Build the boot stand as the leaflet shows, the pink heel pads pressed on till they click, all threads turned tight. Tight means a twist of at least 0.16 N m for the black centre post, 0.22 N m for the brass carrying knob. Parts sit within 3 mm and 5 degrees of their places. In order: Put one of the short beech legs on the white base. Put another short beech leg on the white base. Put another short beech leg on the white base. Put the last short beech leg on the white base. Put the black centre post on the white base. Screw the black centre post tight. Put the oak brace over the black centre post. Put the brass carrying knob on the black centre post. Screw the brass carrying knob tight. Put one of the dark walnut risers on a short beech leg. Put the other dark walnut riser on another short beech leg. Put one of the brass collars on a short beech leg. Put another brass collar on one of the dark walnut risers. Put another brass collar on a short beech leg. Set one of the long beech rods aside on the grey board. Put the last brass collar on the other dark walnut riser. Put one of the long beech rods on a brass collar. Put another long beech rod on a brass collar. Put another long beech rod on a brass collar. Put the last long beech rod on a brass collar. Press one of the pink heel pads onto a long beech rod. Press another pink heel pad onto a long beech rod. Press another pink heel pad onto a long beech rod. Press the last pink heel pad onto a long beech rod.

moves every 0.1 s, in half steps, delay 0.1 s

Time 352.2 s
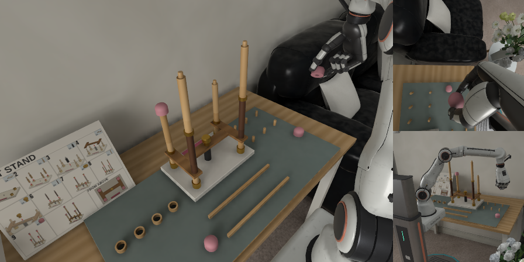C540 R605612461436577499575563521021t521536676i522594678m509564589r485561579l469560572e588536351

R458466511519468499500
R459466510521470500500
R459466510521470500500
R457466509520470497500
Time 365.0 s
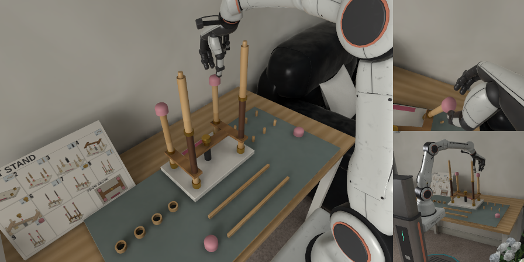C540 R507600458500600501461499592057t522528676i534606678m509606678r486557593l469556584e561526332

R504530497
R503532499
R502528496
R502520496
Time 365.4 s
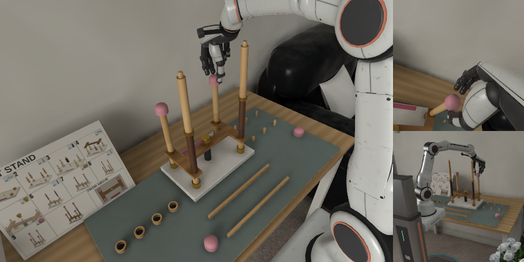C540 R507607458500600500461500592057t522528676i534606678m509606678r486557593l469556584e561526333

R502510496
R501502498500500500500
hold
hold
Rt500504501i500495500m500494500
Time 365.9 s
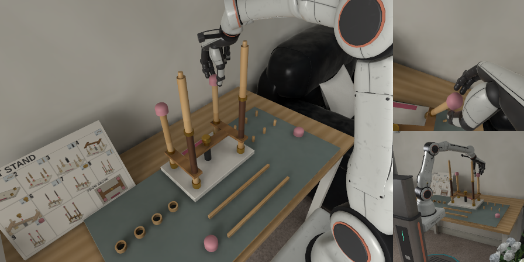C540 R507609458500600500461500592057t522528676i534606678m509606678r486557593l469556584e561526333

hold
Rt500504500i500495500m500494500
Rt500505500i500495500m500494500
Rt500505500i500495500m500494500
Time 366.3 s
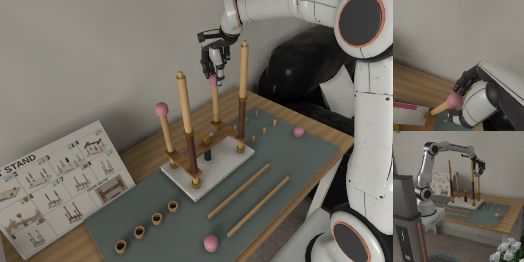C540 R507609458500600500461500592045t522533677i534599678m509598678r486557593l469556584e561526333

Ri500495500m500494500
Rt499500500i500495500m500499500
Ri500495500
Rt500503499i500499500m500498499
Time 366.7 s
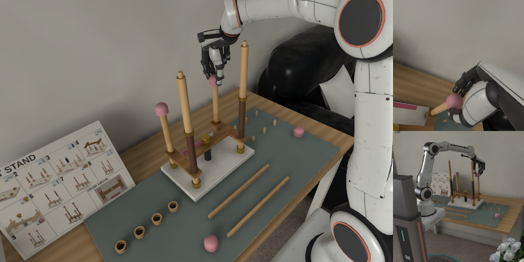C540 R507609458500600500461500592040t521534677i534594678m509595678r486557593l469556584e561526333

Rt501511498i500498499m500495498r500500499l501500499
Rt501516497i499496499m500493498r500500496l501501496
Ri499494498m500493498
Rt501513497r500500496l501501496
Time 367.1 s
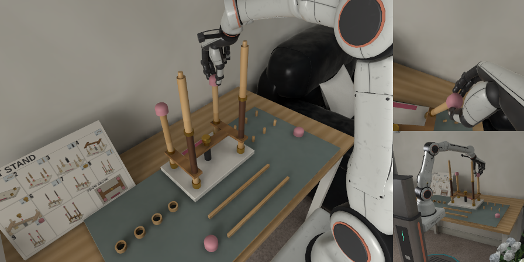C540 R507609458500600500461500592037t522537677i534594678m509594678r486557590l470556581e561526333

Rm500492497r500500496l501501497
Rr500501496l501501497
Rt501513497r500501496l500501497
Rt501514497i499494499r500501496l500501497
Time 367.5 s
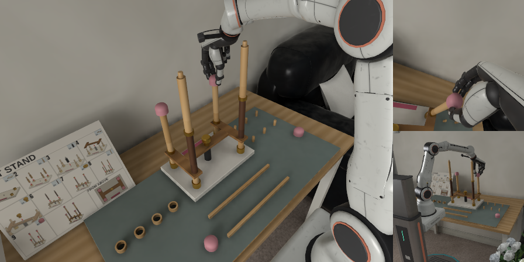C540 R507609458500600500461500592036t522536677i534594678m509594678r486558585l470558577e561526333

R501502498t501522495i499490498m499489497r500501496l500501497
R501510498t502529492i498486497m499485495l500501497
R501518498t502530491i498486496m499485494r499501497
R502524496t503533489i498484495m499483493r499502498
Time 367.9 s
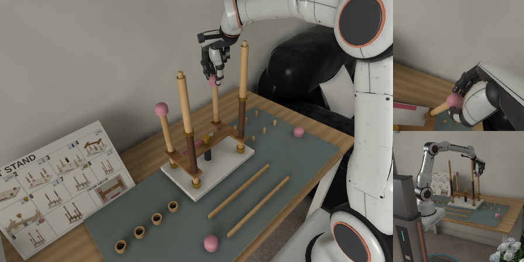C540 R507609458499600501461499592035t522537677i534593678m509593678r486558582l469559574e561526333

R502528496t503535489i498483495m499482493l500500499
R502528496t503536488r500502499
R502522496
R502510496
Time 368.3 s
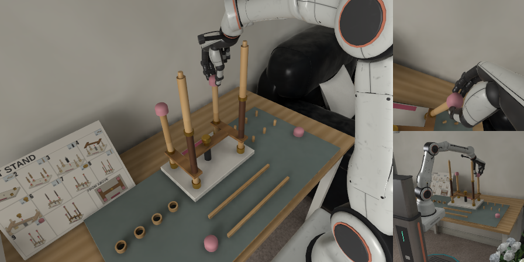C540 R507610458499600501461499592034t522538676i534593678m508593677r486561580l469559573e561526334

R502498496
R502488496
R501484498
hold
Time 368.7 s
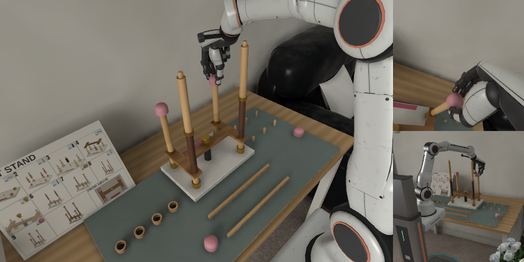C540 R507608458500600500461500592034t522538676i534593678m508593678r486561580l469559573e561526333

hold
hold
R502502496t501522494i498490497m500489496
R502506496t500504499i500498499m500498499
R501506498t500499500i500501500m500501500
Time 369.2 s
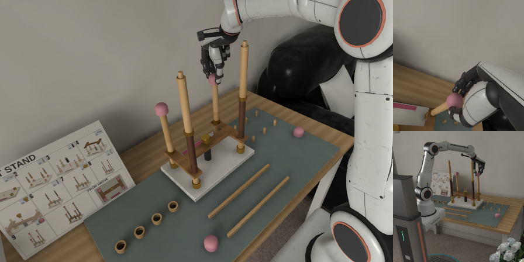C540 R507608458500600500461500592035t522538676i534593678m508593678r486561580l469559573e561526333

R503504499t500499500i500501500m500501500
R501500498500498500500t500499500i500502500m500502500
Rt500498500i500502500m500502500
R501498498500496500500t500494500i500508500m500508500r500499502l501498503
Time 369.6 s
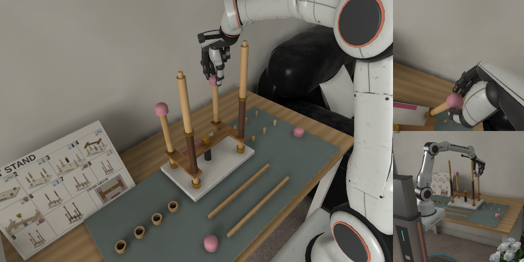C540 R507609458500600500461500592040t522535677i534596678m508595678r486561580l469559573e561526334

R504496497t500492500i500509500m500510500r500495505l501497504
R504482497499498502500m501508500r500497508l501498508
R501460498t500497500m501503500l500499505
R504434500i499501500r500500504
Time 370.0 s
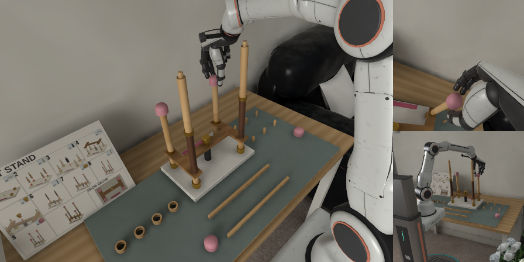C540 R507607458499600500459500591057t522527677i534605678m509606678r486557587l469556579e561526333

R515426501r500500503l500500502
R549460515500498500500r500500503l501500502
R583508526r500500503l501500502
R599536532498498499500r500500503l501500502
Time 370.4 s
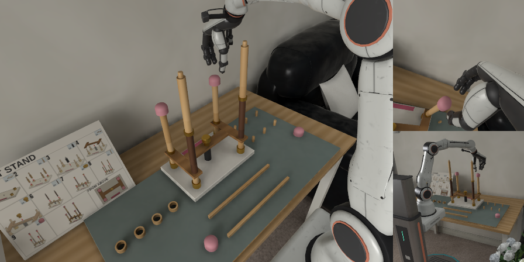C540 R514597460499600500458499591058t522527677i533605678m509606678r486557591l469556582e564526333

R600538533500498500500r500500503l500500502
R598538529500498500500
R598538525500498500500l500499501
R600540517501498498500
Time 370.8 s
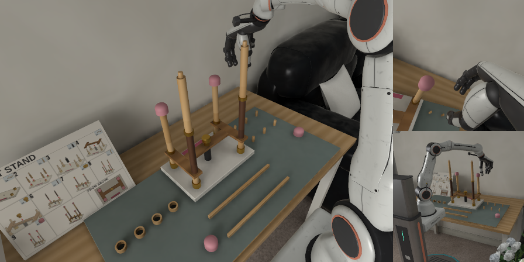C540 R536605468499600500456500590058t522527677i533605678m509606678r486557594l469556584e569527339

R601540511501498498500
R600540503500498500500
R599536496500498500500
R600538487501498498500
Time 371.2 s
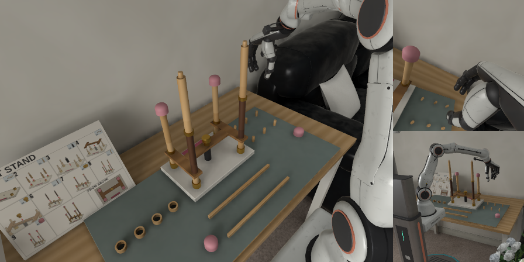C540 R558614470499600500454500589058t522527677i533605678m509606678r486557594l469555584e575529342

R601540481501498498500
R596540476
R592542472498498499500
R587550472
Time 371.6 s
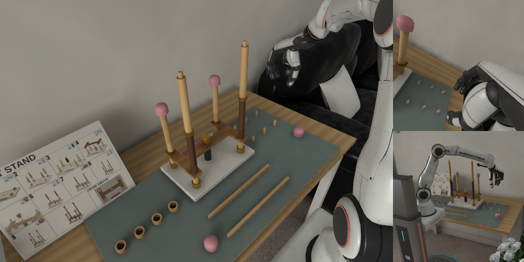C540 R580624466500600500453500588058t522527677i533605678m509606678r486557594l469555584e581529342

R578560476500498500500
R562572481
R550580483
R534584487499500497500
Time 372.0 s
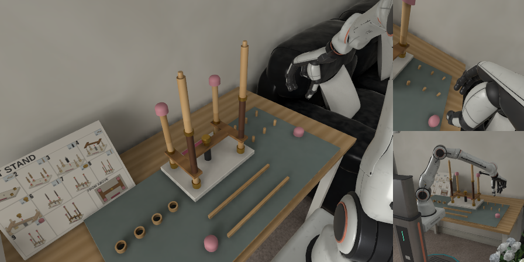C540 R597638461499600500451499587058t522527677i533605678m509606678r486557594l469555584e587532346

R524588490
R513588493
R505586496
R499584497
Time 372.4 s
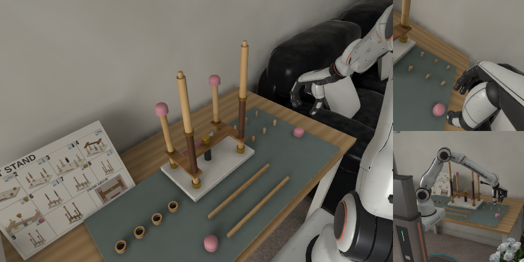C540 R601658460500600499451501587058t522527677i533605678m509606678r486557594l469555584e591538353

R498578499
R498560499
R498538499503498499500
R496516498
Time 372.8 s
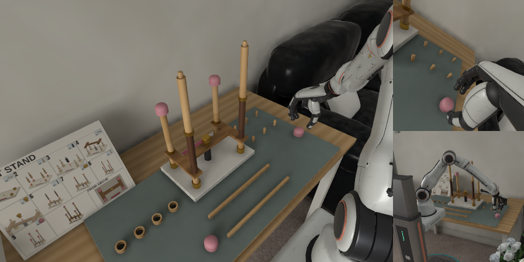C540 R602673460500600499451501587058t522527677i533605678m509606678r486557594l469555584e593543359

R499504497
R499498497
hold
hold
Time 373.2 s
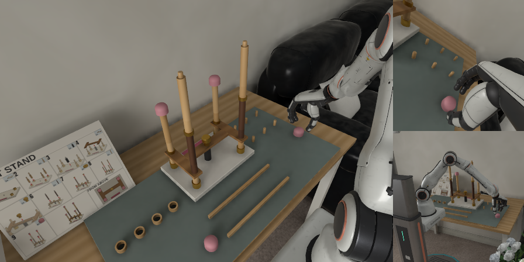C540 R601675460500600500451500587058t522527677i533605678m509606678r486557594l469555584e594544360

hold
hold
R498496499
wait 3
R498508499t499505500i500495500m500495500
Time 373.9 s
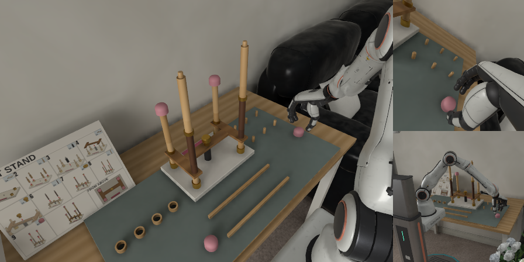C540 R601675460500600500451500587058t522527677i533605678m509606678r486557594l469555584e594543359

R496520498
R496530498t500505500i500495500m500495500
R498534499t500504500i500495500m500495500
R498528499t500504500m500495500
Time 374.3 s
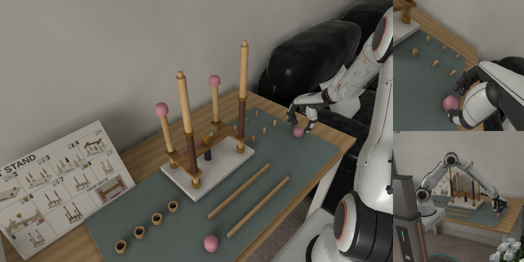C540 R601681460500600500451500587046t521533677i533599678m509599678r486557594l469555584e595546362

R499522497t500504500i500495500m500495500
Rt500504500i500495500m500495500
R501502498502498501500t500499500i500495500m500499500
R499498497502496501500t500503499i500499499m500498499r500500499
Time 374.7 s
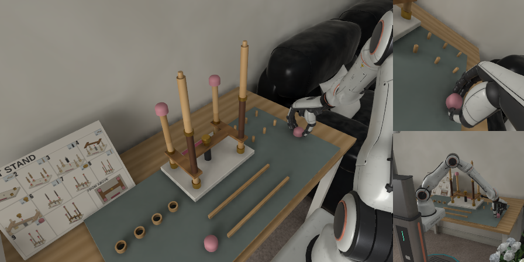C540 R601684460500600500450500587039t521534677i534594678m509595678r486557594l469555584e595548364

R499500497500496500500t501511498i500497499m500496498r500501497l501501497
R499498497500496500500t502518496i499495498m500493497r500500496l501501496
R500494500500496500500t501518496i499493498m500493497r500500496
R500482500t501517496i499492498m499491497r500500496l501501496
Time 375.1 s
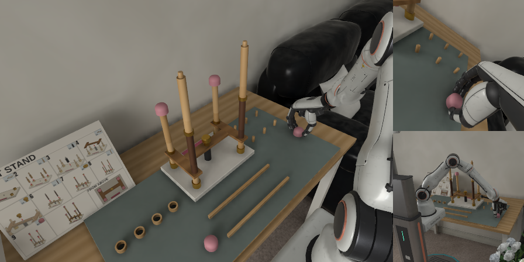C540 R601684460500600500447500585036t522537676i534594678m509594678r486557590l470556581e596548364

R499464497r500500496
R497440496r500500496l501501497
R493422496500498500500r500501496l500501497
R478410491
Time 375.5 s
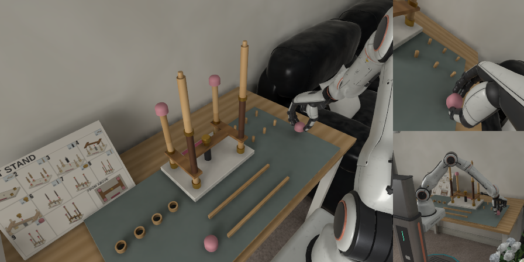C540 R600672460500600501447499585036t521537676i534594677m508594677r486557585l470557577e593543359

R464408483498496499500r499501496l500501497
R454406480498494499500
R452406479497494501500r499501497l500501497
R450408478499494502500
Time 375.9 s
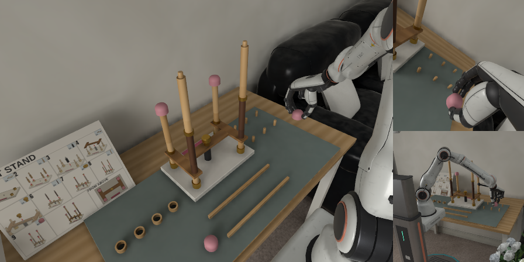C540 R592652456501600501444500583036t521537676i534594677m508594677r486558581l470559573e586533347

R449410477499494502500r500502498l500501499
R449410477497494501500
R449410477497494501500
R448408479497494501500m500492498r499502499
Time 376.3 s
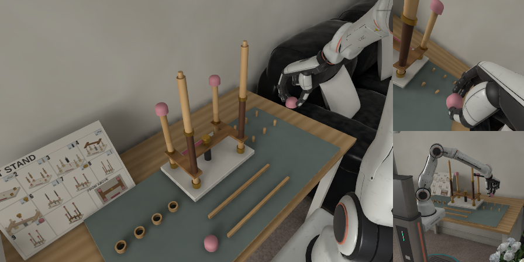C540 R582635452501600501441499581036t521537676i534594677m508594677r486560580l469560572e582528338

R448408479497494501500
R450408478499494502500
R450408478499494502500
R448408479497494501500
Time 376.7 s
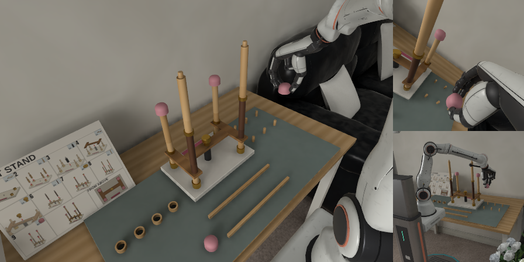C540 R570613447500600501437499578036t521537676i534594678m509594678r485561579l469560572e576523325

R449408480497494501500
R450408478499494502500
R450408478499494502500
R449408480497494501500
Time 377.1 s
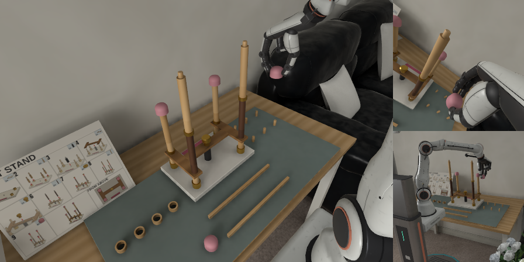C540 R559593443500600501434499575036t521537676i534594678m509594678r485561579l469560572e573521318

R449410480497494501500
R449410480500494500500
R449408477500494500500
R450408478499494502500
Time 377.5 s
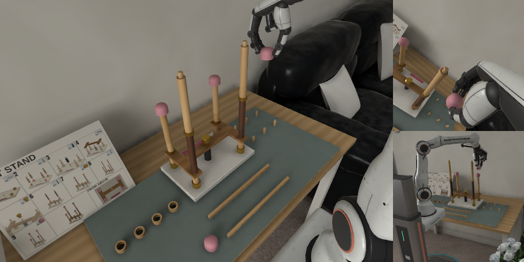C540 R547573439501600501430500572036t521537676i534594678m509594678r485561579l469560572e572521315

R451410481499494502500
R451410481497494501500
R450416478497494501500
R454448480499494502500
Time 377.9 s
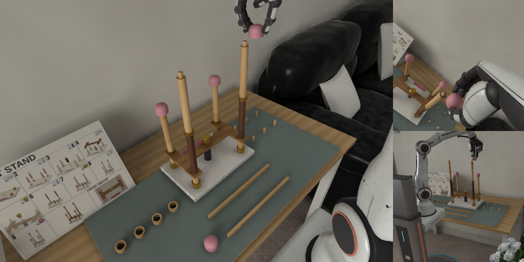C540 R536554434500600500427500569036t521537676i534594678m509594678r485561579l469560572e571521316

R461486484
R476516490499498502500
R491526495
R501518498
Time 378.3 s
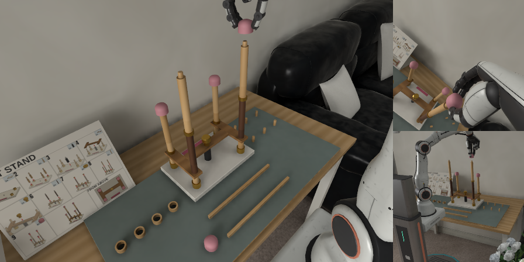C540 R531555432500600500426500567036t521537676i534594678m509594678r485561579l469560572e570521315

R501506498
hold
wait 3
R503500499
hold
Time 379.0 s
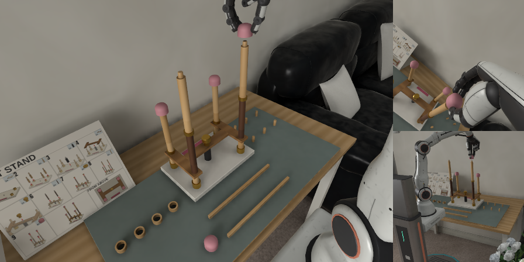C540 R531556432500600500426500567036t521537676i534594678m509594678r485561579l469560572e571521314

hold
hold
R502508501
R502518501498498499500
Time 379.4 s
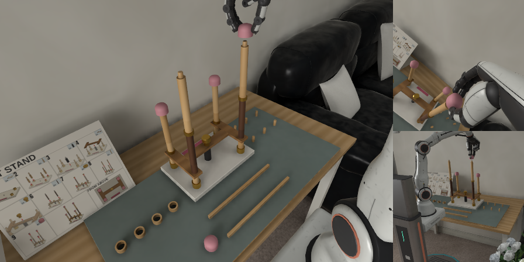C540 R531557432500600500426500567036t521537676i534594678m509594678r485561579l469560572e571521314

R500520500
R500516500
R501512498
R501510498
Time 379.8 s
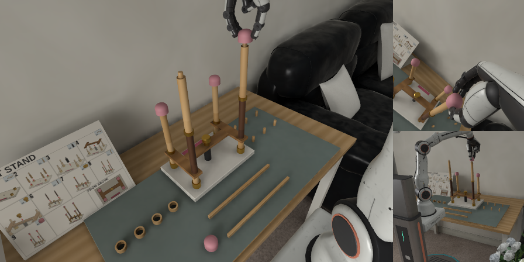C540 R531561432500600499425501567036t521537676i534594678m509594678r485561579l469560572e571521315

R501514498
R501516498
R501510498
hold
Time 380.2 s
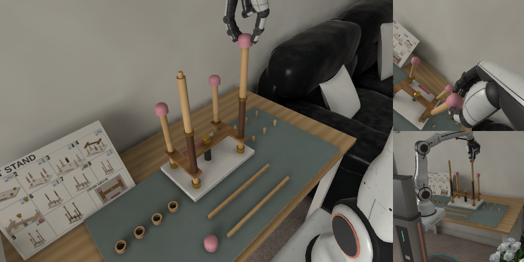C540 R531563432500600499425500567036t521537676i534594678m509594678r485561579l469560572e571521314

hold
R501508498t502521495i498490498m500490496
R501516498t504532490i497484496m500484494r500500501
R501522498t504535489i497483496m500483494
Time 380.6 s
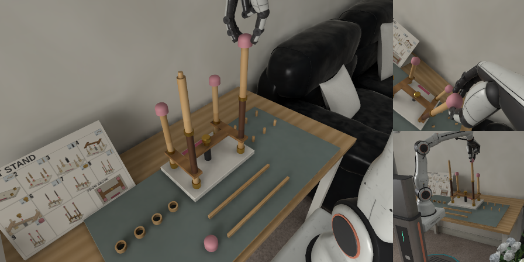C540 R531564432500600500425500567035t521537676i533594678m509593677r485561579l469560572e571521313

R500528500t504535489i498483495
R501530503t503535489m499483494r500501499
R502526501
R502516501
R502506501
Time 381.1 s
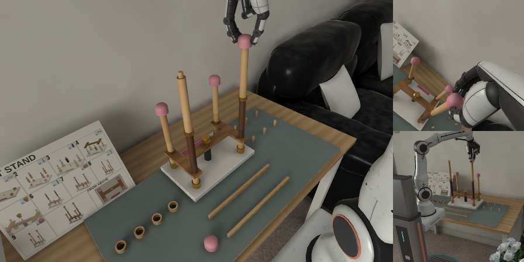C540 R531564432499600500426499567034t521538676i534593677m509593677r486561580l469560572e571521313

R502494501
R502486501
hold
R501492498
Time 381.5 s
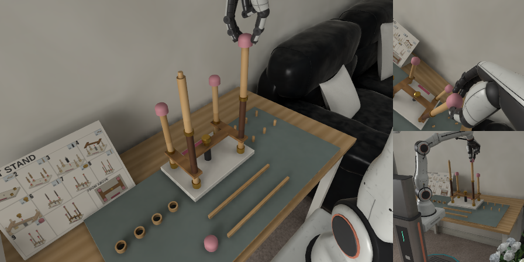C540 R531563432500600499425500567035t521537676i534593678m509593678r486561579l469560572e571521314

hold
hold
hold
R501504498t503525493i498489497m500488496
R501508498t501507498i500497499m500496499
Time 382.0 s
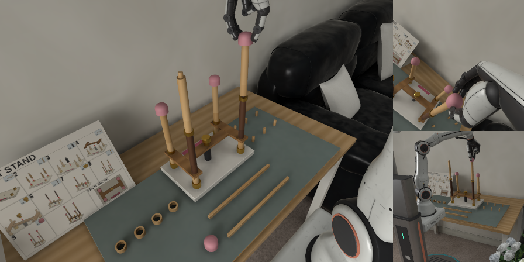C540 R531562432500600499425500567035t521537676i534593678m509593678r486561579l469560572e571521314

R501508498t500499500i500501500m500501500
R499504497t500499500i500501500m500501500
R499502497t500499500i500502500m500502500
R501502498500498500500t500499500i500502500m500502500
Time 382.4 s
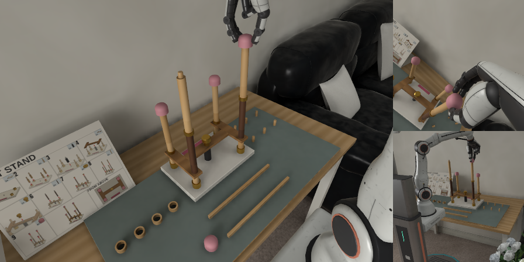C540 R531564432500600499425500567039t521535677i534595678m509595678r486561579l469560572e571521314

R500500500500496500500t500495500i500506500m500507500r500499502l500499502
R500496500500496500500t500491500i500509500m500510500r500497505l501497504
R501480498t500493500r500497509l501497508
R501462498t500497500m500504500r500499506l500499505
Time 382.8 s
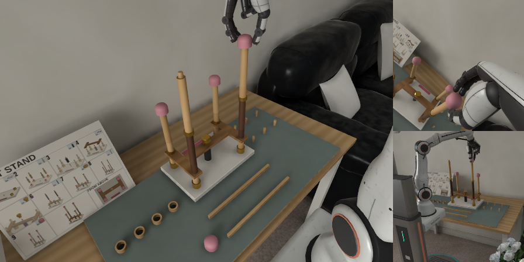C540 R531564433500600499424500565050t521530676i534601678m509602678r486560582l469558574e571521314

R501436498r500499504l500499503
R500426496500498500500i500501500r500500503l501500502
R492450477500488500500l501500502
R484494458498478499500r500500503l501500502
